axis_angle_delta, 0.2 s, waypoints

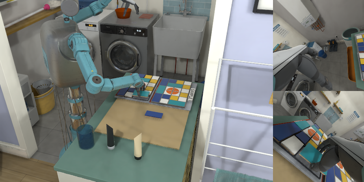R 390 -387 62, 14 8 -99, 69 71 15, 49, tips 15 15 125, 21 78 126, 4 79 125. L 538 62 497, 0 0 -100, -100 0 0, 96, tips 15 12 123, 21 -106 124, 4 -106 125. Base. Camera -360 -1849 1084, 38 77 -52, 89 -45 -1

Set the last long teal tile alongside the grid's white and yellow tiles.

right position: -0.3 -0.1 -1.8; rotation: 0.95 0.25 -0.17 2.8; gripper: 3.4; thumb: 0.1 1.6 -0.2; index: 0.0 -1.1 -0.1; middle: 0.0 -0.6 -0.1
left position: 0.0 0.0 0.1
